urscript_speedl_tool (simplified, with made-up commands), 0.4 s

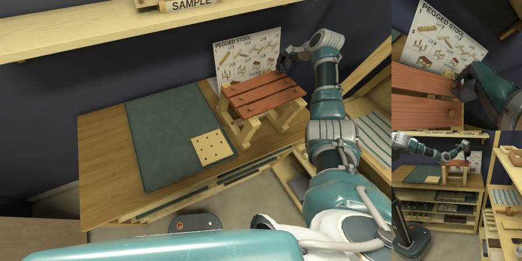R 380 483 609, -1 100 5, -15 -5 99, 1, tips 15 35 123, 16 57 125, 7 45 62, -10 43 56, -22 42 51. Base. Head -4 59. Camera 1585, 0 86 51, 100 0 0

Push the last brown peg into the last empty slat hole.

speedl(in_tool([0.003, -0.003, 0.024, 0.00, 0.00, 0.00]), a=5)
rq_move(254)
set_thumb([0.000, 0.000, 0.000])
set_index([0.000, 0.000, 0.000])
set_middle([0.000, 0.000, 0.000])
set_ring([0.000, 0.000, 0.000])
set_little([0.000, 0.000, 0.000])
set_base([0.000, 0.000, 0.000])
set_head([0.00, 0.00])
